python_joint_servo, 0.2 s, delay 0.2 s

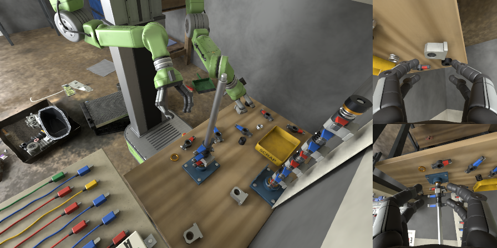R joints -28 -67 56 110 -6 -80 -21, 379 -164 866, 65 -16 -74, 24 97 0, 48, tips 18 -32 147, 18 32 147, -18 32 146, -18 -31 146. L joints -29 -28 54 64 -7 -108 33, 460 177 776, 35 57 -74, -85 52 0, 64, tips 19 40 147, 18 -40 147, -18 -40 146, -18 40 146. Torso joints 694. Base. Camera 693 -448 1285, -46 48 -75, 68 73 5
right.servo_j([-0.496, -1.177, 0.982, 1.915, -0.109, -1.399, -0.368])
right.gripper.move(0.048)
right.move_thumb(0.018, -0.032, 0.147)
right.move_index(0.018, 0.032, 0.147)
right.move_middle(-0.018, 0.032, 0.146)
right.move_ring(-0.018, -0.031, 0.146)
left.servo_j([-0.509, -0.482, 0.948, 1.113, -0.127, -1.884, 0.570])
left.gripper.move(0.064)
left.move_thumb(0.019, 0.040, 0.147)
left.move_index(0.018, -0.040, 0.147)
left.move_middle(-0.018, -0.040, 0.146)
left.move_ring(-0.018, 0.040, 0.146)
torso.move(0.694)
base.move(0.000, 0.000, 0.000)

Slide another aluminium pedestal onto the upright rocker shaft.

right.servo_j([-0.497, -1.145, 0.943, 1.939, -0.099, -1.420, -0.367])
right.gripper.move(0.049)
right.move_thumb(0.018, -0.033, 0.147)
right.move_index(0.018, 0.032, 0.146)
left.servo_j([-0.509, -0.476, 0.940, 1.106, -0.132, -1.874, 0.571])
left.gripper.move(0.063)
left.move_thumb(0.019, 0.039, 0.147)
left.move_index(0.018, -0.038, 0.147)
left.move_middle(-0.018, -0.038, 0.146)
left.move_ring(-0.018, 0.038, 0.147)
